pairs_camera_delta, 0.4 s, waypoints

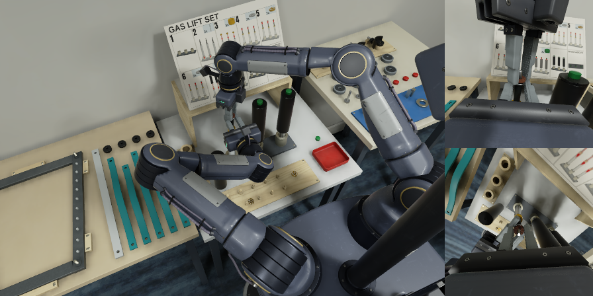R 30 -113 1025, 5 59 80, 44 -74 51, 22. L 29 -103 1049, -35 -72 60, 93 -32 17, 22. Base. Camera 1051, -5 -59 -81

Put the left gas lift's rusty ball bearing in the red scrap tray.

R: position x=+1 y=-5 z=-6 rotation rx=-3.0 ry=-32.8 rz=-44.5 grip=-22 | L: position x=+1 y=+2 z=+3 rotation rx=-0.4 ry=+0.3 rz=+0.0 grip=-22 | base forward=+0 left=+0 turn_left=+0.0
